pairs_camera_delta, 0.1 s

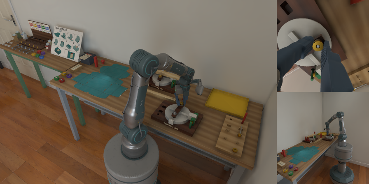R 305 75 1321, 8 77 63, 99 -13 4, 24. Base. Camera 987, -2 -78 -62

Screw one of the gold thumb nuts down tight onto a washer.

position x=-1 y=+3 z=-4 rotation rx=+0.6 ry=+21.9 rz=+17.1 grip=-24 | base forward=+0 left=+0 turn_left=+0.0
